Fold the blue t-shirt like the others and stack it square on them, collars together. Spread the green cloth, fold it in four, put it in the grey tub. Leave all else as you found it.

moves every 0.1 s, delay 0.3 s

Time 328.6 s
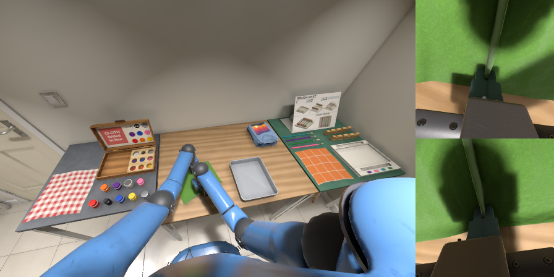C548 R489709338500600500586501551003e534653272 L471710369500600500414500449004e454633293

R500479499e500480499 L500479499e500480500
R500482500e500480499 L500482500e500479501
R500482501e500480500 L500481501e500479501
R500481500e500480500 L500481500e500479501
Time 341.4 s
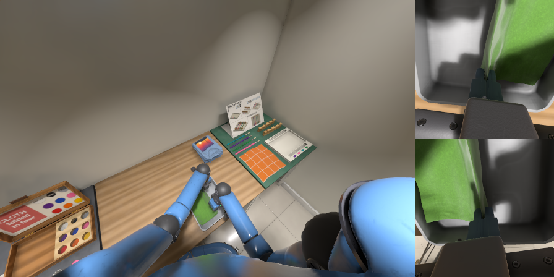C548 R509723314487599492583515554003e550655247 L489723344496600498416495446004e460643275

R508507505 L509507506
R508506505 L508507505
R507506504 L506505504
R505504503 L505504503
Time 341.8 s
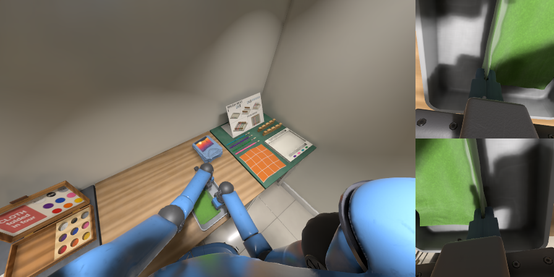C548 R513727317486599491583517554003e549655248 L493727347495600497416494446004e464638282

R503502502 L503503502
R502502501 L502501501
R501501501
hold
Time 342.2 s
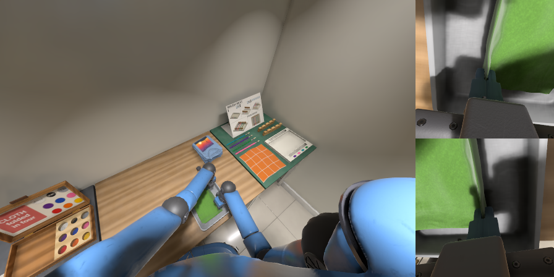C548 R515730318486599491583517554003e549655249 L496730349495600497416494446004e468633287

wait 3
L500500500
R501500500 L501500501
hold
hold
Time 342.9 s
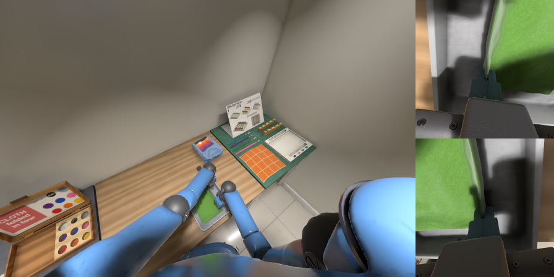C548 R516730319486599491583517554003e549655250 L496730349495600497416494446004e468632288

hold
R500500500500500501510 L500500500500500501510
R501500501500500501516 L501500501500500501516
R503499502 L502499502500500500500
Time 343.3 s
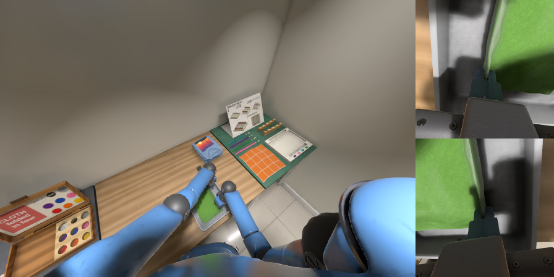C548 R516730319486599491583517554003e548655250 L497730349495600497416494446004e469631289

R503499502500500500524 L503499502500500500514
R503499502 L504499502
R504499502 L504498502
R503497502 L503497502
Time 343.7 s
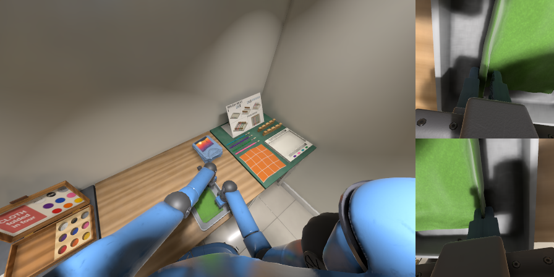C548 R517730319485598491583517554010e548655250 L497730350494600497416493446026e470630291

R502495502 L503496501
R502491501 L502491501
R502487501 L501487501
R501485500 L501485500
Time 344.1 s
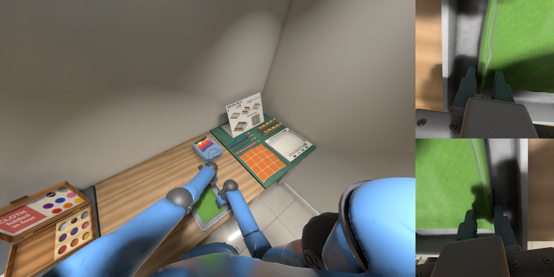C548 R518729320485598491583517554027e548655250 L499729350494600497416493446027e472626293

R501484500 L501483500
R501482500 L500482500
R501481501 L499482499
R501481501 L498481498
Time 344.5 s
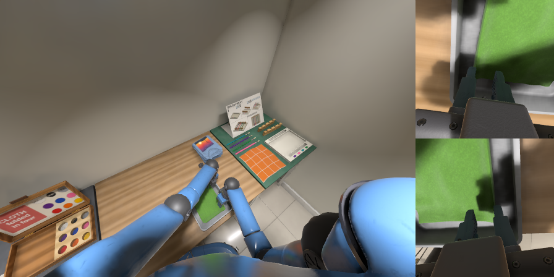C548 R519723321485598491583517554027e548655250 L500723351494600497416493446027e470631289

R500480500 L497480498
R500480500 L497480498
R500482500 L497482499
R500487500 L498488499
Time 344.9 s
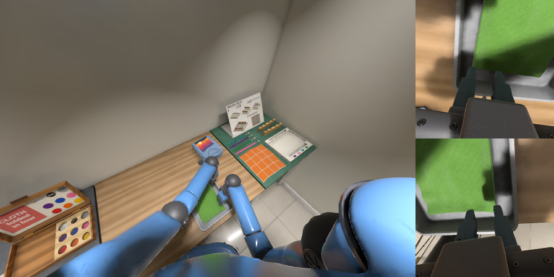C548 R519715321485598491583517554027e548655249 L499715350494600497416493446027e467636284

R500492500 L499492499
hold
R500499500 L500499500
hold
